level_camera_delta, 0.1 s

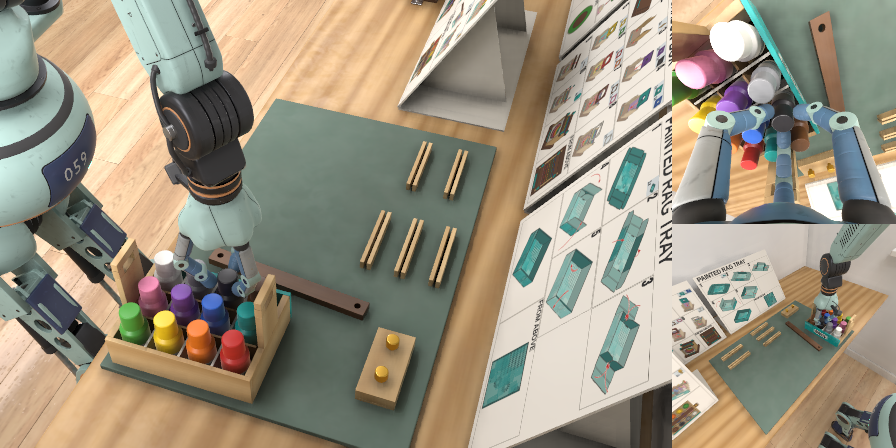R -123 727 616, 1 100 -1, 98 0 21, 26, tips 0 -21 146, 18 11 146, -19 11 146. Base. Camera 821, 1 72 70, 100 -2 0

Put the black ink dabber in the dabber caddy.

R500496500500500500501t500500500i501500500m500500500 B500500500
